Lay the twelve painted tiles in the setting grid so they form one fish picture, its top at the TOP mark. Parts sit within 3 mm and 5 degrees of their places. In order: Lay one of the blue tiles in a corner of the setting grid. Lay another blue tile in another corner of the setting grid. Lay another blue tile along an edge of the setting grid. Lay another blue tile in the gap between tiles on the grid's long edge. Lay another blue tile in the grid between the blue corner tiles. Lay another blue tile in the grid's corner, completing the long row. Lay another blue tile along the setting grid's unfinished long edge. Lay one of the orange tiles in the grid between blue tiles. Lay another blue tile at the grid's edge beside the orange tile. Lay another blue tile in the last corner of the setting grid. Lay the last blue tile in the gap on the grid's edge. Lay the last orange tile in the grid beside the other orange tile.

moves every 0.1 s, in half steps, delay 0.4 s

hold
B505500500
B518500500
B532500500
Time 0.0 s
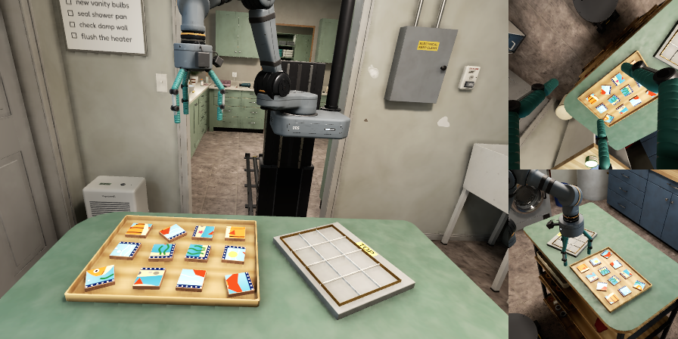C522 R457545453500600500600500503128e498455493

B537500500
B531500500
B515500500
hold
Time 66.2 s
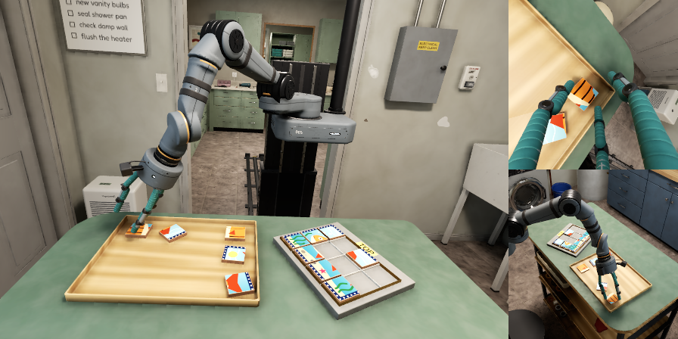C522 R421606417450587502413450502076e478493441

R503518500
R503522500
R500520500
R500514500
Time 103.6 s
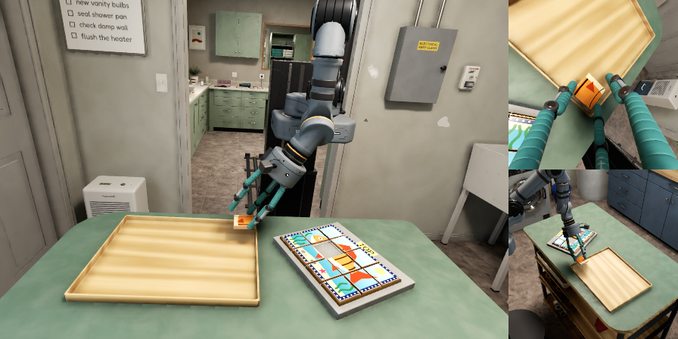C522 R500598416446584496416445495066e543478427

R616514466501476492500
R595520471501480494500
R568522478501486494500
R540524487500492497500
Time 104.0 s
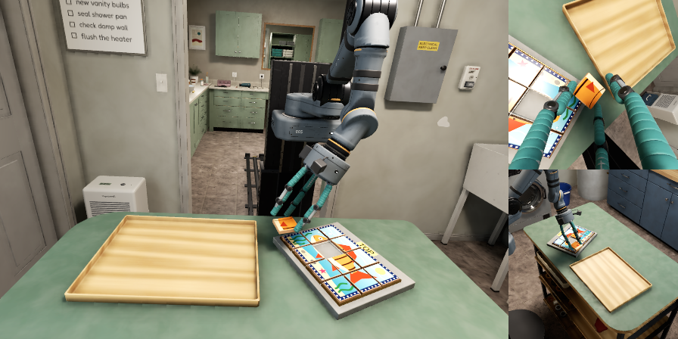C522 R529596407451586487417449477066e565475430

R518518494500496497500
hold
R500500500
hold
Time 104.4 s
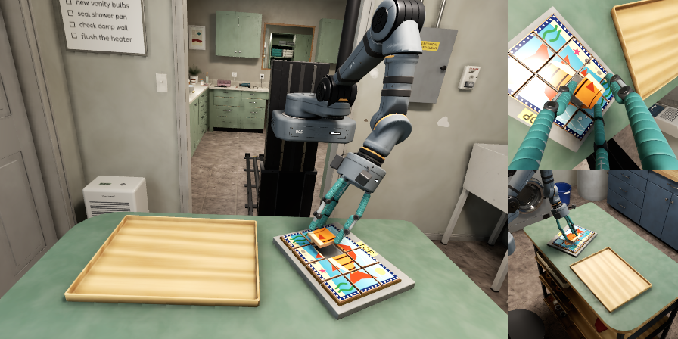C522 R550600401457588482419453465066e579478430

hold
R500506500
R503514500
R503518500
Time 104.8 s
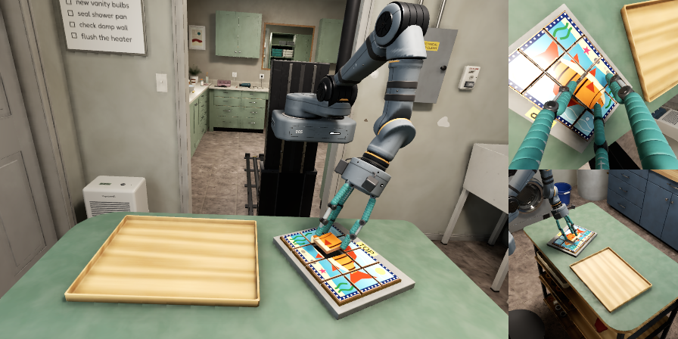C522 R552602401458589481419454463066e580479429

R502518499
R500514500
R500508500
hold
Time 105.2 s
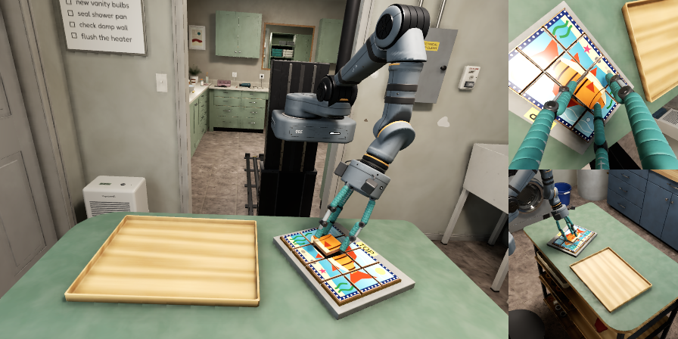C522 R553605401458589481419454463066e581482428

R500500500
hold
hold
R500500500500500500510
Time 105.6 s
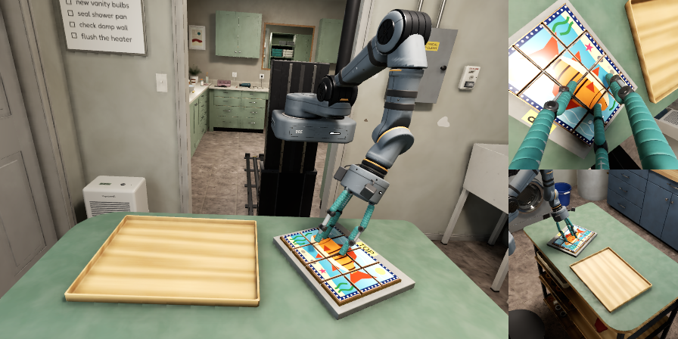C522 R553607401458589481419454463066e581483427

hold
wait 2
R500490500
R500472500
R500448503
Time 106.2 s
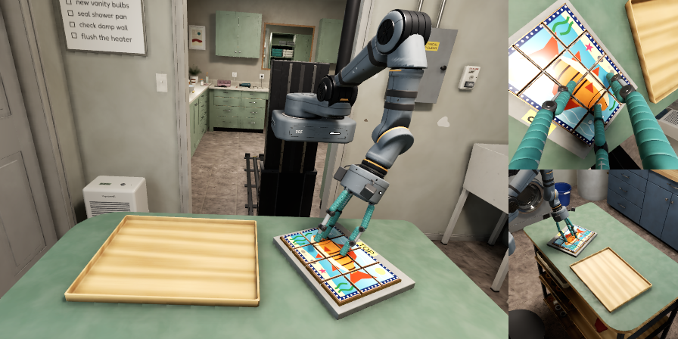C522 R553607401458589481419454463073e581483427

R500426510
R498412521
R497402530
R497410537
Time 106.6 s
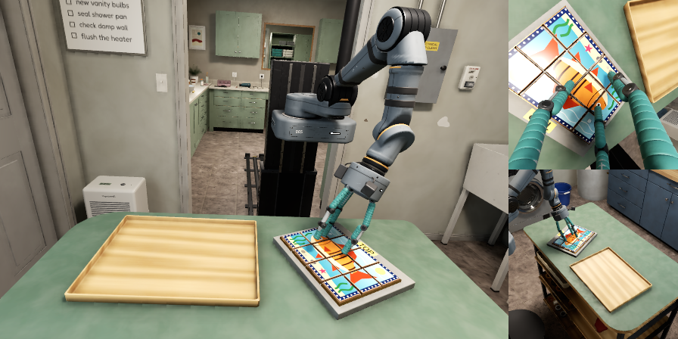C522 R553604401458589481419454463076e581481428

R497430541
R497452537
R497470530
R497486520
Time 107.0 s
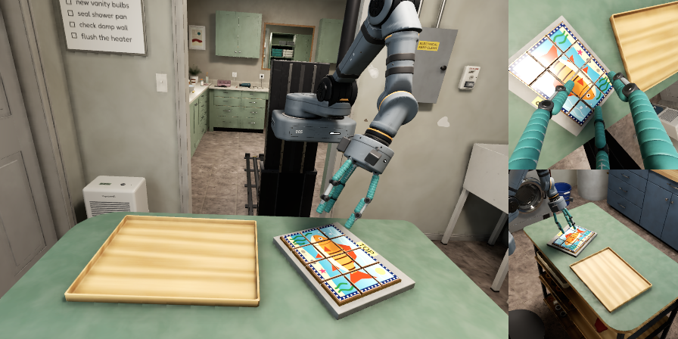C522 R552585404458589480419454463076e578466443

R499496508
hold
hold
hold
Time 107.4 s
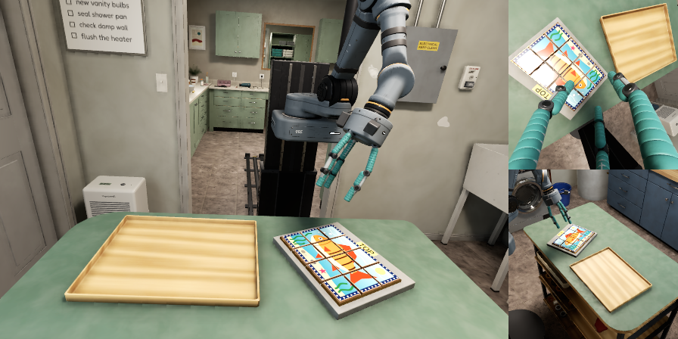C522 R552574412458589480419454463076e575458456

hold
hold
hold
hold
